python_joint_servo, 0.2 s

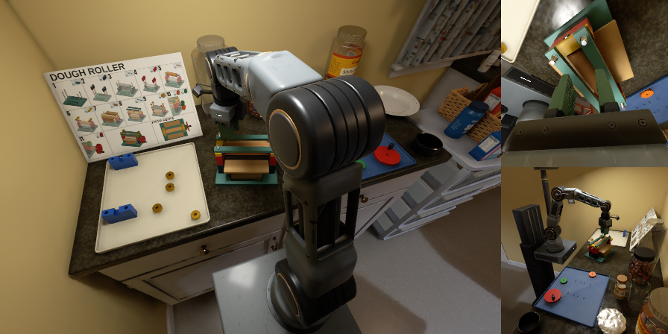R joints -6 12 97 0 71 -44, 489 44 177, 0 -1 -100, 77 -64 0, 31. Torso joints 520. Base. Camera 12 142 602, 59 -20 -78, -32 -95 0
arm.servo_j([-0.105, 0.216, 1.691, -0.006, 1.238, -0.772])
arm.gripper.move(0.031)
torso.move(0.520)
base.move(0.000, 0.000, 0.000)

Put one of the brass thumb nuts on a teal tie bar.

arm.servo_j([-0.201, 0.249, 1.645, 0.003, 1.248, -0.504])
arm.gripper.move(0.045)
